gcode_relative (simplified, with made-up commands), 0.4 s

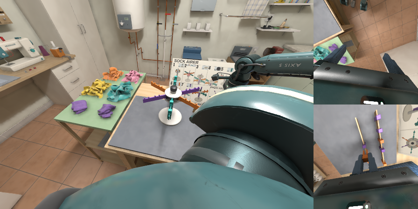R 148 -560 175, 0 -1 -100, 54 -84 1, 15. L 386 229 506, 0 0 -100, 0 100 0, 110. Base. Head -42 44. Camera 90 -54 544, 54 -48 -69, -67 -74 0

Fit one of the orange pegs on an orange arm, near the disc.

T1 G91 G1 X87.9 Y46.5 Z62.1 A-0.1 B-0.3 C-8.3 S0.0
